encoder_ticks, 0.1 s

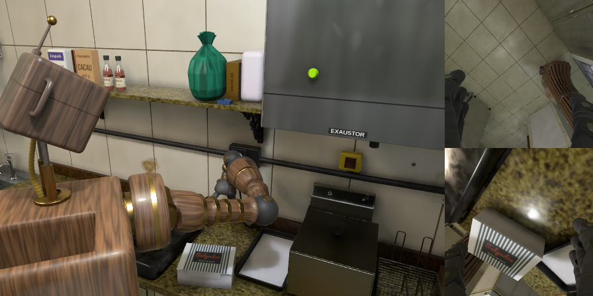R joints 9 74 92 94 -109 92, 410 -531 162, -19 31 -93, 4 -95 -32, 126, tips 0 -76 144, 23 74 146, 0 74 146, -23 74 146. L joints -3 135 68 -47 102 -106, 425 601 539, 0 0 -100, 0 -100 0, 126, tips 0 76 145, 23 -74 147, 0 -74 147, -23 -74 147. Torso joints 919. Camera -728 -150 888, 89 -31 -34, -33 -95 0
2145,2890,3089,3114,805,3094,126,0,-76,144,23,74,146,0,74,146,-23,74,146,2015,3582,2825,1519,3213,847,126,0,76,145,23,-74,147,0,-74,147,-23,-74,147,919

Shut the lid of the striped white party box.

done
